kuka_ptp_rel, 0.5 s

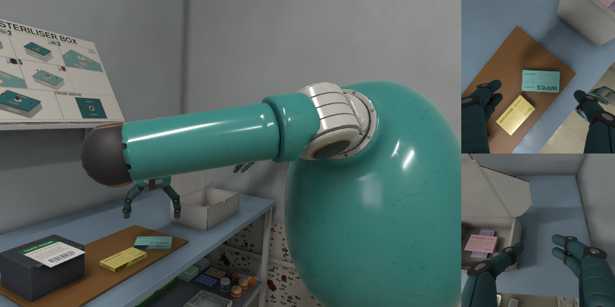R joints 27 34 11 118 -142 96 -83, 514 -334 162, 64 11 -76, 17 -99 0, 44, tips 0 -31 145, 12 30 147, -12 30 147. L joints 65 60 -55 109 -107 76 -79, 484 170 110, 23 -19 -95, -75 -66 -5, 116, tips 0 67 145, 12 -66 147, -12 -66 146. Torso joints 483. Base. Camera -129 742 398, 54 -83 -14, -84 -55 5

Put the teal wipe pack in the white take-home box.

R: GRIP(44.3)
L: PTP_REL {A1 -3.94, A2 -4.68, A3 -3.69, A4 -5.08, A5 -6.03, A6 -5.31, A7 -2.03}
L: GRIP(116.2)
